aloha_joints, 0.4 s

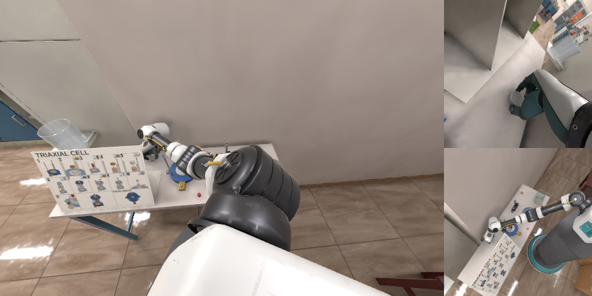R joints 38 23 48 46 -61 -57, 581 -402 17, 4 -7 -100, 84 54 0, 19, tips 15 23 124, 16 69 126, 7 44 68, -10 40 60, -21 40 55. Torso joints 416. Base. Head -69 50. Camera 23 -77 714, 23 -60 -77, -93 -36 1
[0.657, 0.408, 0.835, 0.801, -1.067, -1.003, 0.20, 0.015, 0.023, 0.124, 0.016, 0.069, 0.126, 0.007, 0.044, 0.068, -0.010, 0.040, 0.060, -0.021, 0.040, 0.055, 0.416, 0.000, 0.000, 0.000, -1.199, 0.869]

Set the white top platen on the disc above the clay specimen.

[0.549, 0.455, 1.095, 0.784, -1.155, -0.818, 0.05, 0.015, 0.030, 0.122, 0.016, 0.062, 0.124, 0.007, 0.045, 0.065, -0.010, 0.041, 0.058, -0.021, 0.041, 0.052, 0.416, 0.000, 0.000, 0.000, -1.197, 0.868]
